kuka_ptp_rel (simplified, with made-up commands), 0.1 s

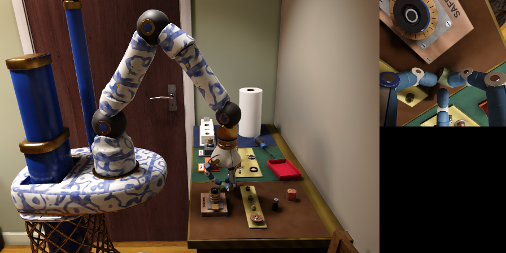R joints 6 25 -9 120 14 39 -136, 430 -65 26, -4 10 -99, -36 93 11, 18, tips 0 -18 133, 14 8 132, -14 8 132. Torso joints 459. Base. Camera 368 -919 554, -5 93 -35, 100 4 -4

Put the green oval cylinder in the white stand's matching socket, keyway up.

PTP_REL {A1 -2.18, A2 -0.43, A3 -1.24, A4 0.98, A5 -2.19, A6 -2.01, A7 2.57}
GRIP(43.2)
SET_thumb({thumb_x 0.0, thumb_y -1.8, thumb_z 1.2})
SET_index({index_x 1.3, index_y 1.0, index_z 0.1})
SET_middle({middle_x -1.1, middle_y 0.8, middle_z 0.1})
